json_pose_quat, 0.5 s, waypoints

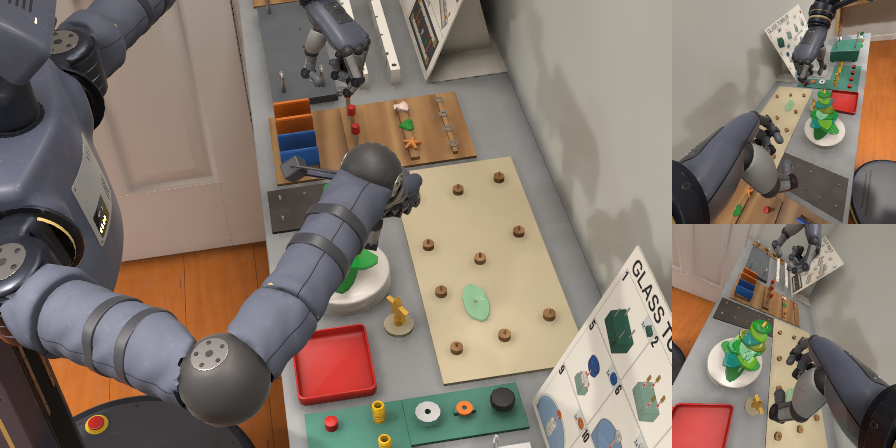R 508 -71 998, -4 1 -100, 29 96 0, 25, tips 16 18 107, 16 74 107, 6 43 75, -10 40 66, -21 39 60. L 460 180 1047, -24 -25 -94, -74 67 1, 16, tips 17 -26 107, 18 -68 108, 7 -44 74, -9 -41 66, -21 -39 60. Camera 459 -1107 2012, -1 72 -69, 99 -7 -8
{"right": {"position": [0.508, -0.071, 0.998], "rotation": [0.019, -0.148, -0.989, -0.004], "gripper": 0.025, "thumb": [0.016, 0.018, 0.107], "index": [0.016, 0.074, 0.107], "middle": [0.006, 0.043, 0.075], "ring": [-0.010, 0.040, 0.066], "little": [-0.021, 0.039, 0.060]}, "left": {"position": [0.460, 0.180, 1.047], "rotation": [0.163, 0.401, -0.899, 0.066], "gripper": 0.016, "thumb": [0.017, -0.026, 0.107], "index": [0.018, -0.068, 0.108], "middle": [0.007, -0.044, 0.074], "ring": [-0.009, -0.041, 0.066], "little": [-0.021, -0.039, 0.060]}}

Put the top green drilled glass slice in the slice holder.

{"right": {"position": [0.471, -0.019, 1.041], "rotation": [0.030, 0.057, -0.998, 0.002], "gripper": 0.022, "thumb": [0.016, 0.020, 0.106], "index": [0.017, 0.073, 0.108], "middle": [0.006, 0.043, 0.074]}, "left": {"thumb": [0.017, -0.025, 0.107], "index": [0.017, -0.068, 0.108]}}
